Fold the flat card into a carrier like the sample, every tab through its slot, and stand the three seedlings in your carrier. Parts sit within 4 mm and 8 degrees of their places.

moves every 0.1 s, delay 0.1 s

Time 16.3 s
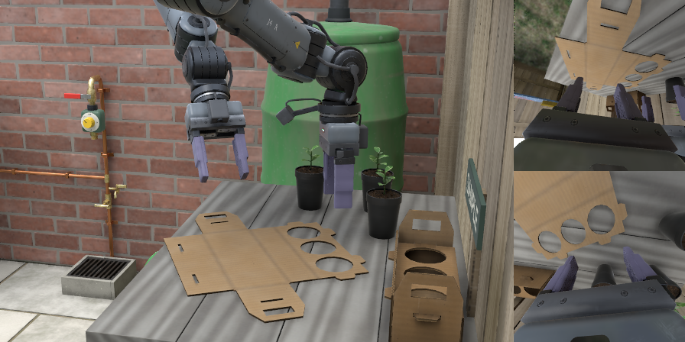C516 R533595525501600493491507599084e482501467 L486587527519577439596500529058e440492626

R500516500 L500541499
R500515500 L500532499
R501514500 L500523499
R499516500 L500516499
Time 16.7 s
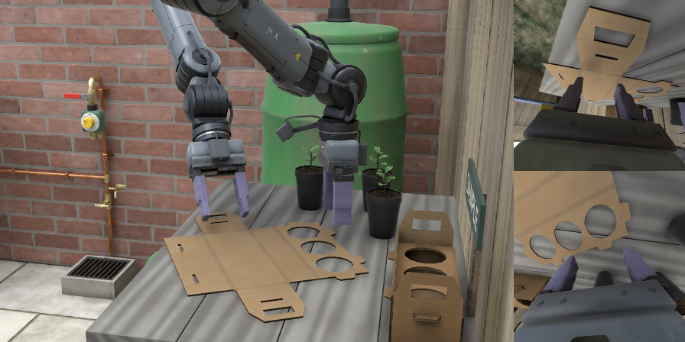C516 R533602524501600493492507599084e482501471 L486603526519577438596500529058e444497616

R498518500 L501512499
R498512500 L500510501
L499510503
R500500499
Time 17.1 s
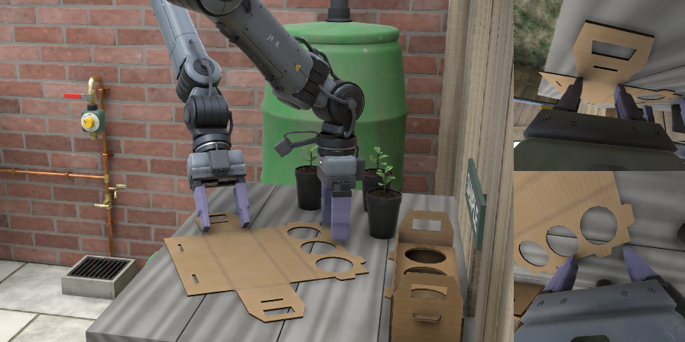C516 R533608525501600493492507599084e483501475 L486607526519576438596500529058e446498613

hold
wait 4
R501499499
hold
hold
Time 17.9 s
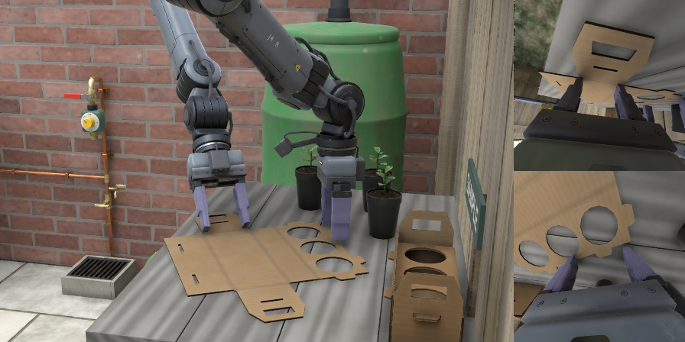C516 R533608524501600493492507599084e483502475 L486607526519575437596500529058e446498613

hold
R500503499
R498506499
R494505498
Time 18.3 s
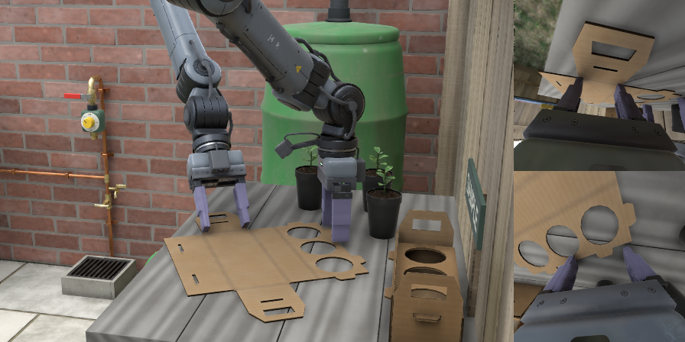C516 R533608524501600493492507599084e483502475 L486607526519575437596500529058e446498613

R490501497
R488489496498500500500
R491475497495499500500
R488467496493499501500
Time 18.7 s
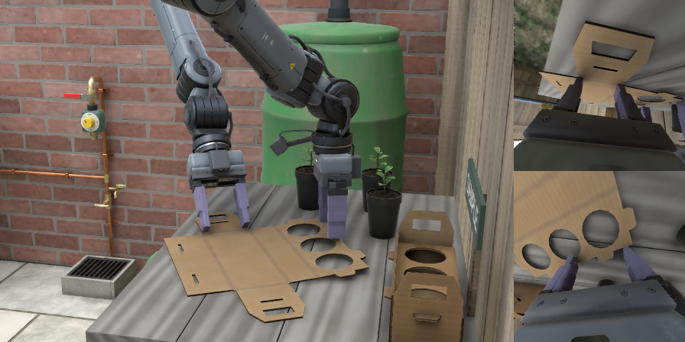C516 R531605524502600492493508599084e481501473 L486607526519575437596500529058e446498613

R487468496494499502500
R500486500
R519508505
R520528505
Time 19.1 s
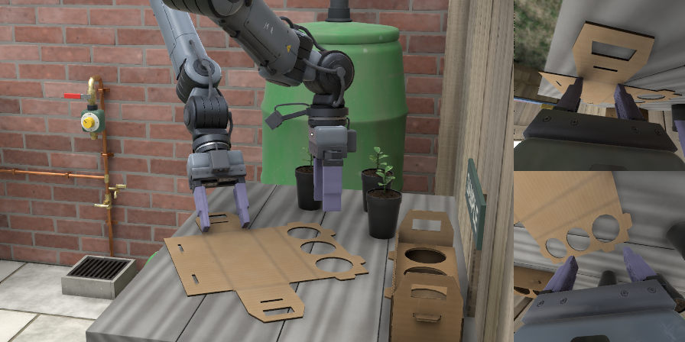C516 R530596524501599486492514599084e484502468 L486607526519575437596500529058e446498613

R507538502501500500500
R492527497
R485508495
R485490495499500500500
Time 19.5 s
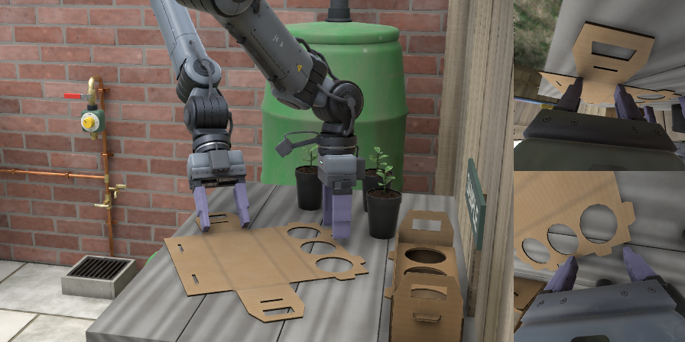C516 R532608524501599487493513599084e486502477 L486607526519575437596500529058e446498613

R491477497
R488470496497499501500
R485468495496497501500
R483469495496491502500
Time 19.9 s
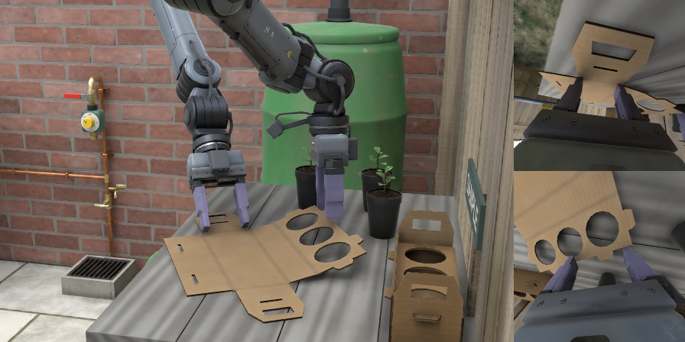C516 R529597523503599484493516598084e484502471 L486607526519575437596500529058e446498613

R487470497498485501500
R486476497500483501500
R481482495503484502500
R477488494508490503500
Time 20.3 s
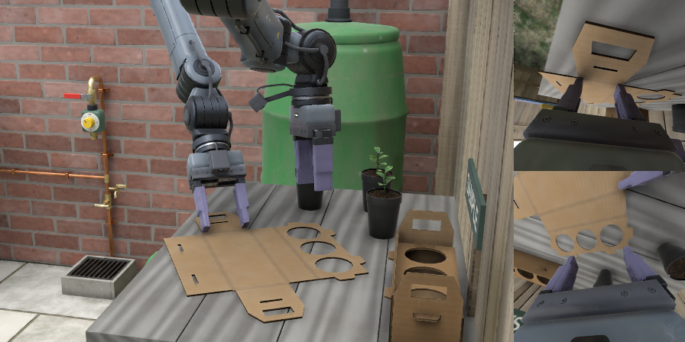C516 R522586522505599484472517595084e490502459 L486607526519575437596500529058e446498613

R473492492511497504500
R470497490510500503500
R471500490507500502500
R472502492504501501500
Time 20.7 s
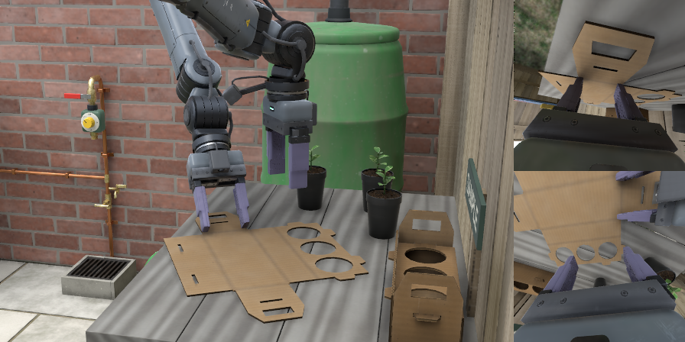C516 R510583518501600498466502594084e473496450 L486607526519575437596500529058e446498613

R473504494501502500500
R475506494
R478507493
R480510493
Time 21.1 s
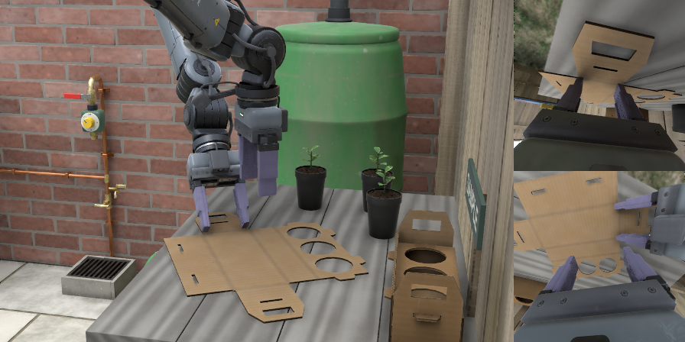C516 R499585515500600500468500595084e464492446 L486607526519575437596500529058e446498613

R481513494
R483516494502501501500
R487517496504502501500
R492518497508499503500
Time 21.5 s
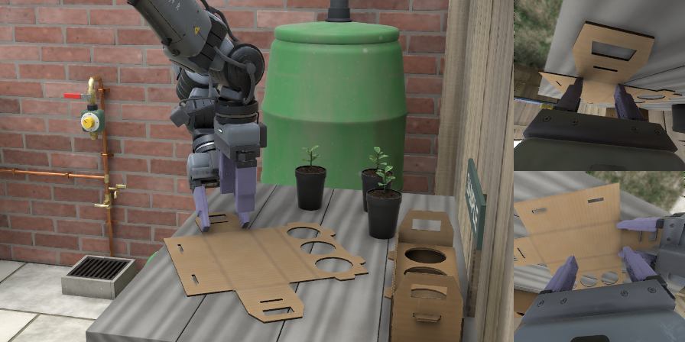C516 R491592513500600502469498595084e459489446 L486607526519575437596500529058e446498613

R496517499512496504500e489492497
R498515498514496505500
R498511500516496506500
R499509501517495507500
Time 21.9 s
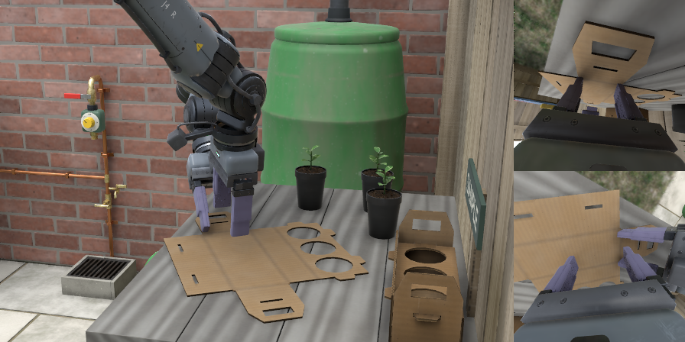C516 R489599512493598519465479592084e454486445 L486607526519575437596500529058e446498613

R502508502516495507500
R505506503515497506500
R504505504513498506500
R502506504509498504500
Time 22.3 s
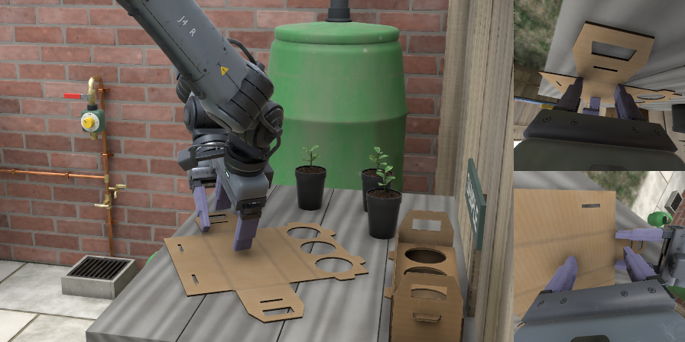C516 R489602513482590541464456582084e456488447 L486607526519575437596500529058e446498613

R501507504506499503500
R499506504
R499506504
R499506504502500500500
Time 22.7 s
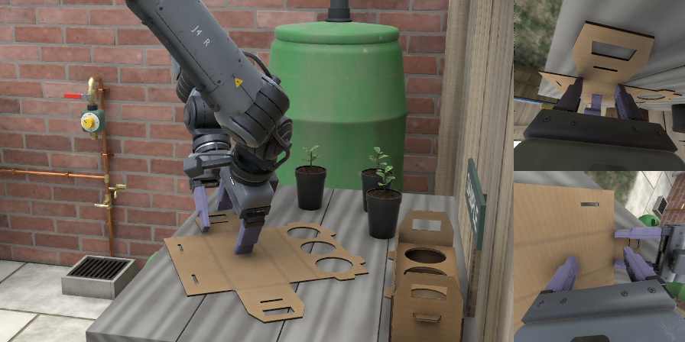C516 R490603514479587545465450579083e460490448 L486607526519576437596500529058e446498613

hold
hold
R499495504498503499500
R502484505493506498500
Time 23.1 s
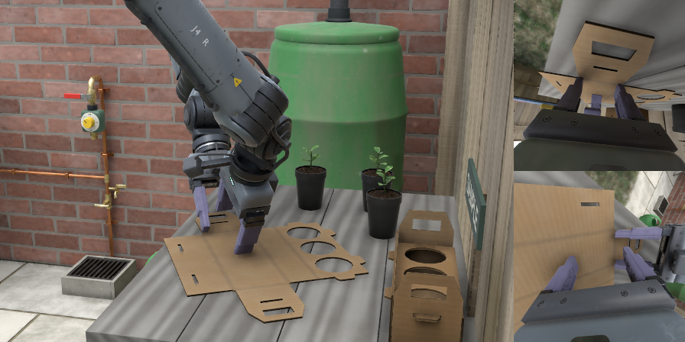C516 R490603514479587545465451580083e460490448 L486607526519576437596500529058e446498613

R514479505491507498500
R530482506490508498500
R538490508489508498500
R541497509489507497500
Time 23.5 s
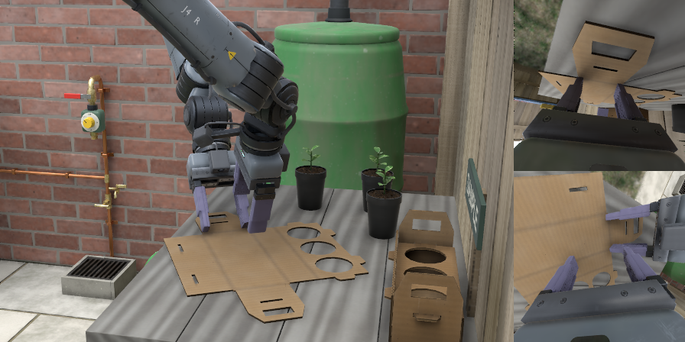C516 R498595517487593533473464590084e455488449 L486607526519575437596500529058e446498613

R542500508489507497500
R543500509489508497500
R543500509489508498500
R541501508488507498500
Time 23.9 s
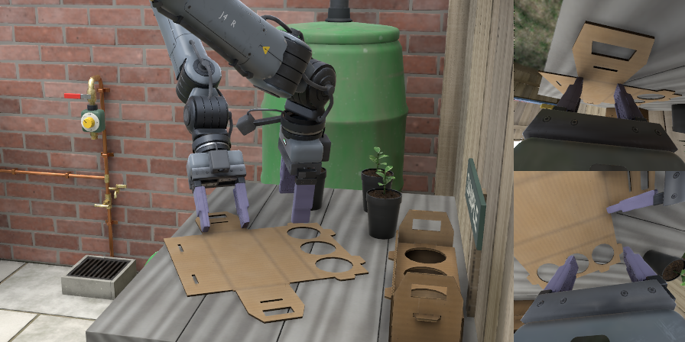C516 R517595521494598518483481597084e464494455 L486607526519575437596500529058e446498613

R536509508488507497500
R530518506489508497500
R517523503489507497500
R505523501489507498500
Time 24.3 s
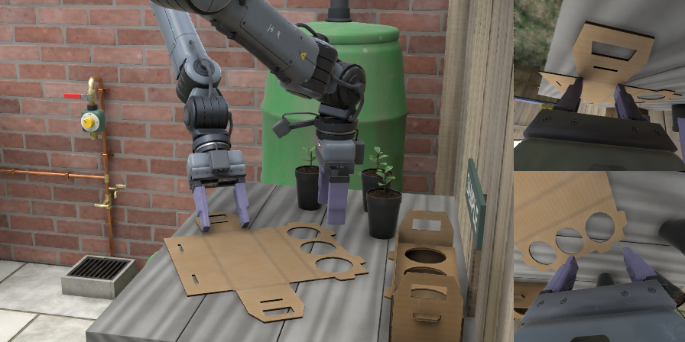C516 R532600524498600501494499600084e480501461 L486607526519575437596500529058e446498613

R500518499493504499500
R500512499498501499500
R499509499
R498507499
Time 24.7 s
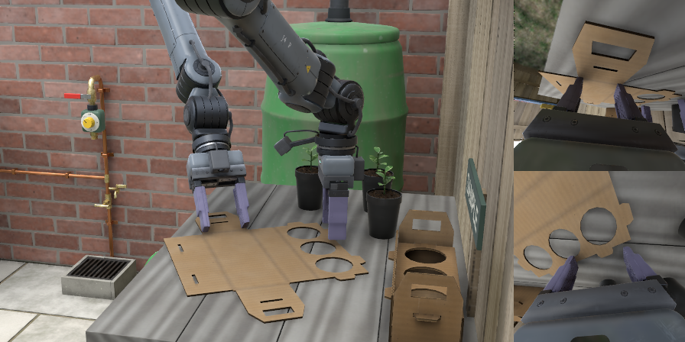C516 R532608524500600493499507600084e488502467 L486607526519575437596500529058e446498613

R494504498
R490502496
R490501496
hold
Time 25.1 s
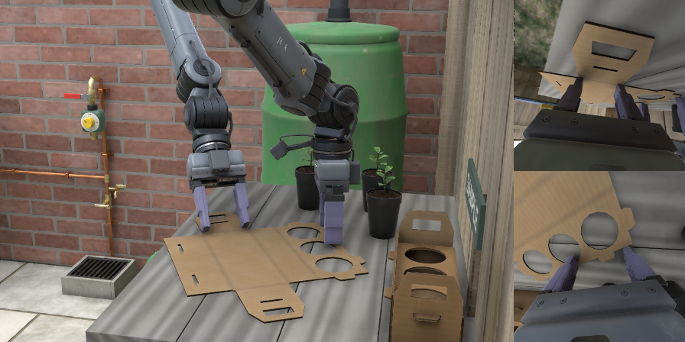C516 R531609523501600494500506600084e487502467 L486607526519575437596500529058e446498613

hold
R492502497
R491501497
R491497497498498502500
R490491497497498502500
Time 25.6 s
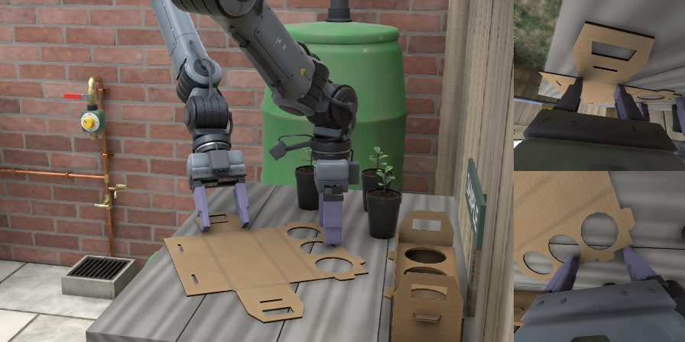C516 R530608523502600494501506600084e486502466 L486607526519575437596500529058e446498613

R489484497496498502500
R488479496495498502500
R485476496495498503500
R486477496495498503500
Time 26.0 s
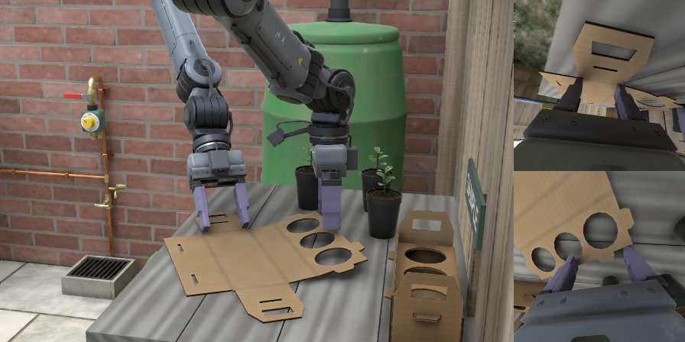C516 R530601523503599489501511599084e487502463 L486607526519575437596500528058e446498613

R501491500
R516508505500498502500
R520525507
R507536502
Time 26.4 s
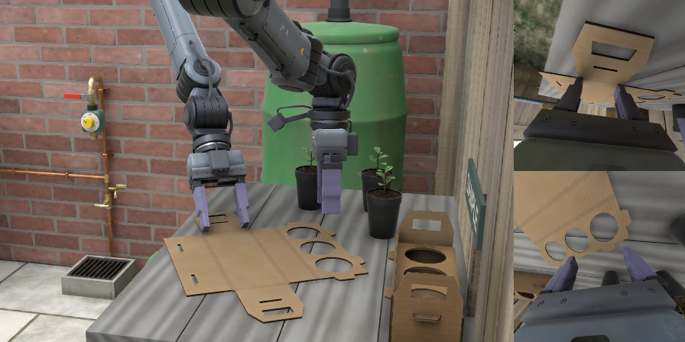C516 R531598524501599486500514599084e490502463 L486607526519575437596500528058e446498613

R500525500
R500508500
R500501499
hold
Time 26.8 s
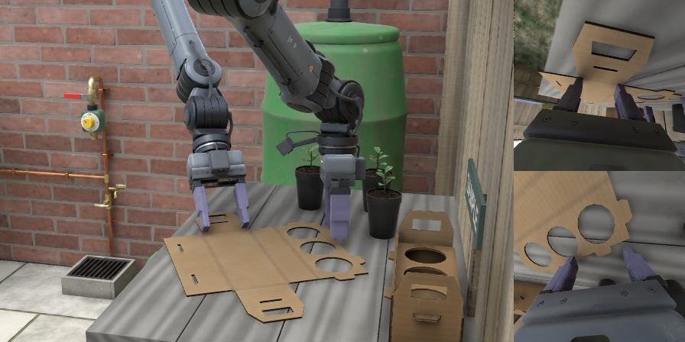C516 R533608524500599486499514599084e491503470 L486607526519575437596500528058e446498613

hold
R497502498503500500500
R493503497506500500500
R490503495505500500500
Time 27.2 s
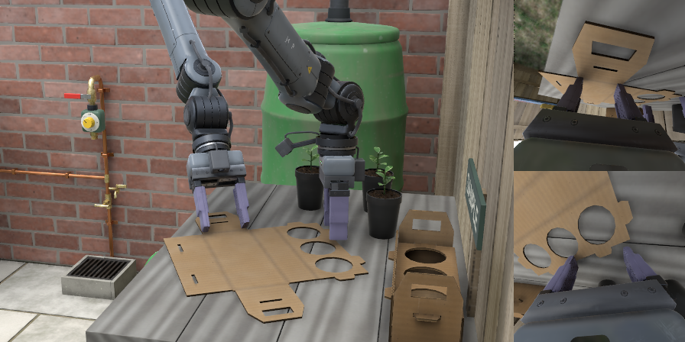C516 R532608524500599490500510599084e490503470 L486607526519575437596500528058e446498613

R490501496
R493498498
R493495498
R492490498497499502500
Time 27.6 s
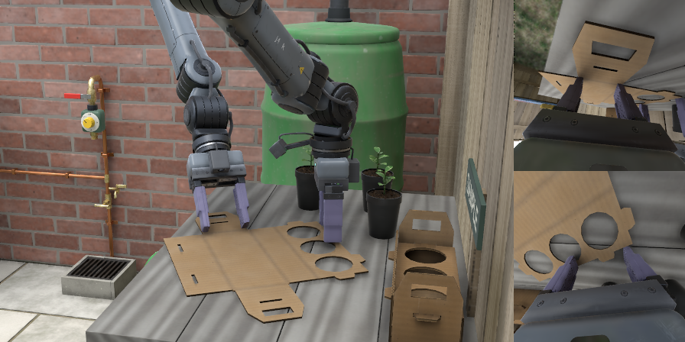C516 R530608523502600493501507600084e486502467 L486607526519575437596500528058e446498613

R492488498496499502500
R492492498
hold
hold
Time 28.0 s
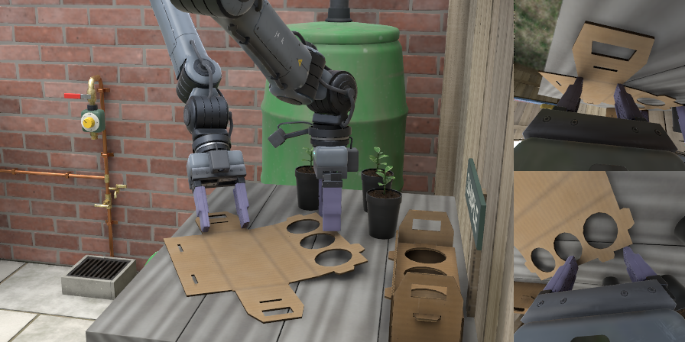C516 R530603523502600490501510600084e486502465 L486607525519575437596500528058e446498613

hold
R491494497498498502500
R489486497496498502500
R487481496495498502500
R485480496495498502500
